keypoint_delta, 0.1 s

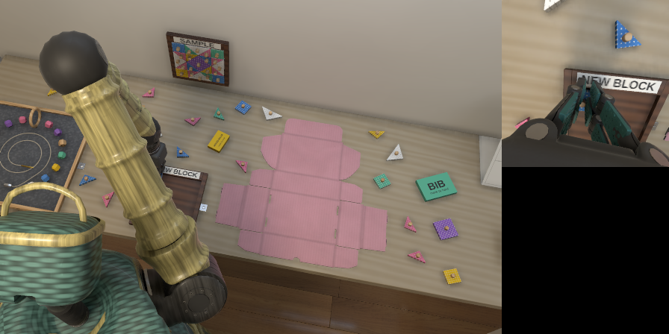R -251 1409 736, 0 100 0, 93 0 -36, 11. Base. Camera 2251, 3 88 47, 100 -3 0

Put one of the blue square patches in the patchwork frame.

R500504500504501499495501503 B500500500
